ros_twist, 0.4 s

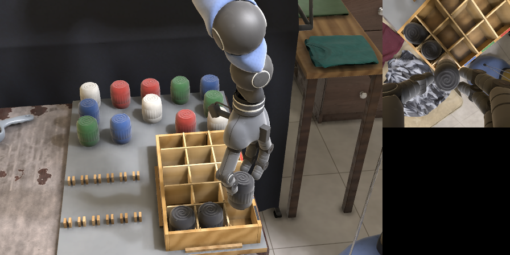R 560 -349 182, 1 -1 -100, -100 5 -1, 45, tips 0 -35 176, 15 33 178, -15 33 178. Camera 1306 68 972, -64 -47 -61, -59 81 -1

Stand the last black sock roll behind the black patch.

twist: {linear: {x: 0.002, y: 0.008, z: -0.109}, angular: {x: 0.00, y: 0.00, z: 0.00}}
gripper: {position: 0.030}
thumb: {thumb_x: 0.000, thumb_y: 0.000, thumb_z: 0.000}
index: {index_x: 0.000, index_y: 0.000, index_z: 0.000}
middle: {middle_x: 0.000, middle_y: 0.000, middle_z: 0.000}
